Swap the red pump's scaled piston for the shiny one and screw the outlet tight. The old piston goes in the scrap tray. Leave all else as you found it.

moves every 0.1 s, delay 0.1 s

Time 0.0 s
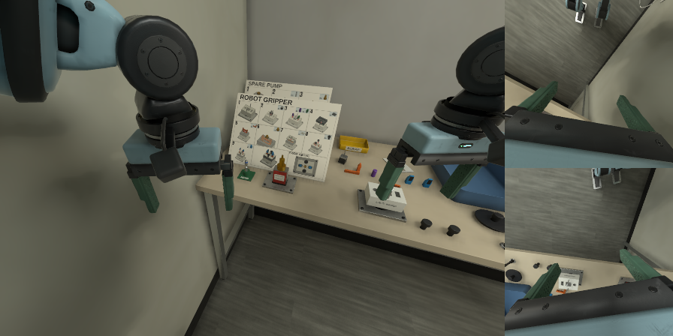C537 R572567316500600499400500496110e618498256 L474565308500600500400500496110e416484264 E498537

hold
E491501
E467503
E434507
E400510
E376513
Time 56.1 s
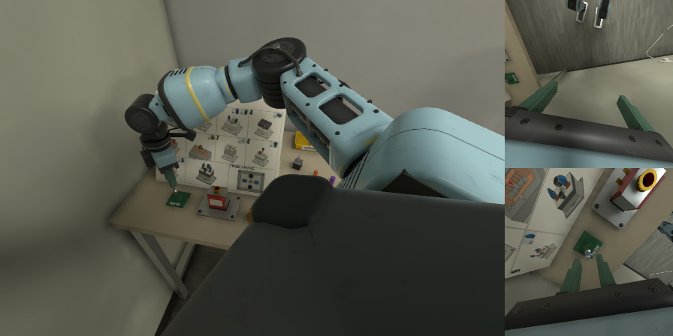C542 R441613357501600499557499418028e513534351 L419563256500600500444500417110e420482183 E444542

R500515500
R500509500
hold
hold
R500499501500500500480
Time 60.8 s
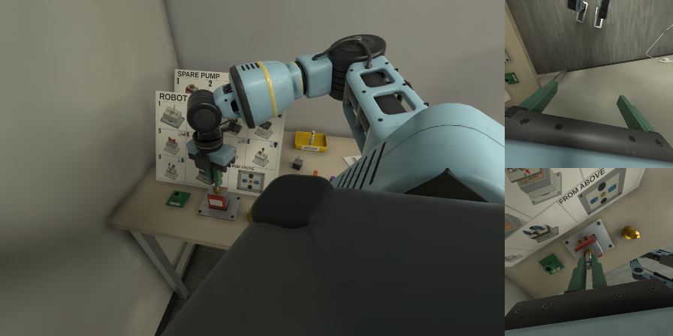C542 R475608350500600500587500451011e548533357 L419563256500600500444500417110e420482183 E444542

R500505500
R500506501
R500506501
R500505500
R500505500
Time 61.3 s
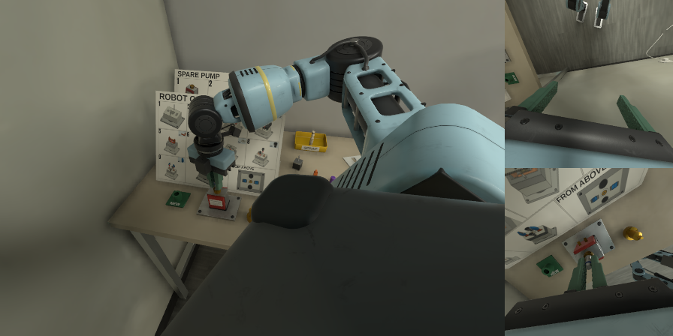C542 R475611350500600500587500451011e548534357 L419563256500600500444500417110e420482183 E444542

R500505500
R500500500
hold
hold
hold
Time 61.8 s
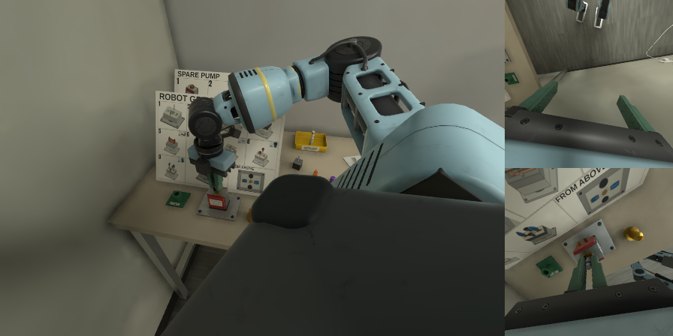C542 R475611350500600500587500451011e548534357 L419563256500600500444500417110e420482183 E444542

hold
hold
R500500500500500500517
hold
hold
hold
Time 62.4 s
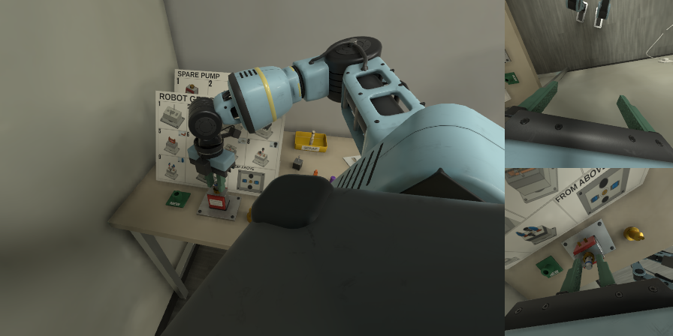C542 R475611350500600500587500451028e548534357 L419563256500600500444500417110e421482183 E444542

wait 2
R500493501500496500500
R501486500500492500500
R504480498500488500500
R509478496500484500517
R519486491500482500500
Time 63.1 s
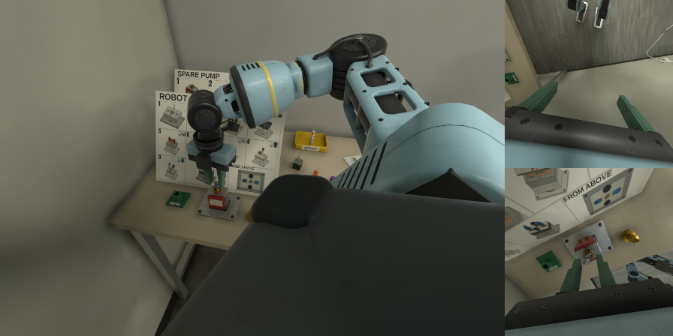C542 R475606349500600500592500461028e549532356 L419563256500600500444500417110e421482183 E444542

R528498487500482500500
R533503485499482500500
R533504485499482499500
R530506486500482500500
R527511487500483500500
